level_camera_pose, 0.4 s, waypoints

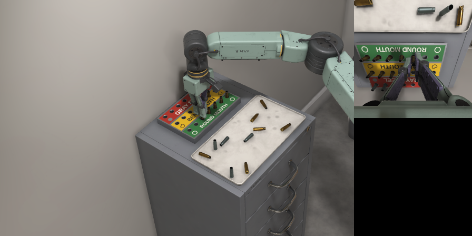R -42 1156 1268, 0 100 0, -66 0 -75, 7. Base. Camera 1998, -7 68 73, 99 10 0
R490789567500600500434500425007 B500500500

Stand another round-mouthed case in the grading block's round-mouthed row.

R490792567500600500434500425005
